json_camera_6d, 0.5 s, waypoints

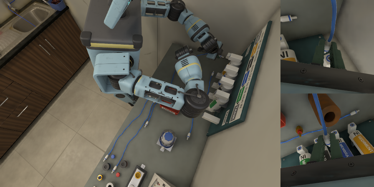R 352 -135 866, 58 38 72, 47 -88 8, 13. L 554 -269 941, 70 12 71, 37 -91 -20, 13. Base. Camera 935, -12 -43 -89
{"right": {"position": [0.352, -0.135, 0.866], "rotation": [-0.666, -0.285, 0.689, 0.466, -0.881, 0.085], "gripper": 0.013}, "left": {"position": [0.554, -0.269, 0.941], "rotation": [-0.615, -0.402, 0.678, 0.367, -0.907, -0.205], "gripper": 0.013}, "base": [0.000, 0.000, 0.000]}

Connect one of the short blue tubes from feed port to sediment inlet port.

{"right": {"position": [0.352, -0.135, 0.866], "rotation": [-0.663, -0.294, 0.688, 0.477, -0.875, 0.086], "gripper": 0.000}, "left": {"position": [0.562, -0.281, 0.928], "rotation": [-0.615, -0.403, 0.678, 0.367, -0.907, -0.205], "gripper": 0.000}, "base": [0.000, 0.000, 0.000]}
